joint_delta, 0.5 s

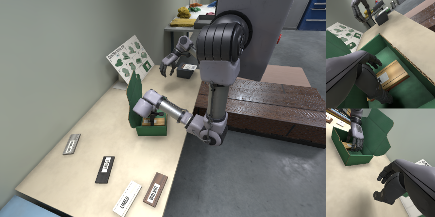R joints 4 1 119 40 -93 -46, 450 -151 133, 9 15 -98, 49 85 17, 31, tips 14 24 124, 23 70 125, 5 70 125, -13 71 121, -33 70 110. L joints -11 0 118 32 -88 -56, 357 179 31, 0 0 -100, -49 87 0, 86, tips 15 4 124, 25 -97 126, 5 -97 125, -15 -97 122, -38 -95 107. Torso joints 494. Base. Camera -71 652 714, 43 -59 -68, -84 -53 -7

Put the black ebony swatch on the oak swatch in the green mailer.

R500500500500500500499t500500500i500500500m500499500r500499500l500499500 L507499535499465522499t500500500i500500500m500500500r500500500l500500500 B500500500
